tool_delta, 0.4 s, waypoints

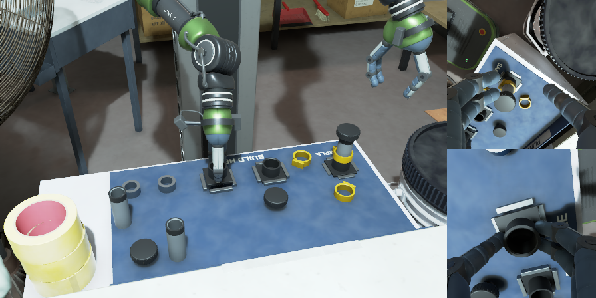R -10 617 707, 0 100 1, -3 -1 100, 33, tips 0 -26 145, 12 24 147, -12 23 147. L 352 464 793, 0 100 0, 69 0 -72, 52, tips 0 35 146, 12 -34 147, -12 -34 147. Base. Camera 663, 0 63 78, 100 0 0

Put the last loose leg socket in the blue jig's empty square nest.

R499499515500499500485t500511497i500491498m500491498 L500500500500500500501t500500500i500500500m500500500 B500500500
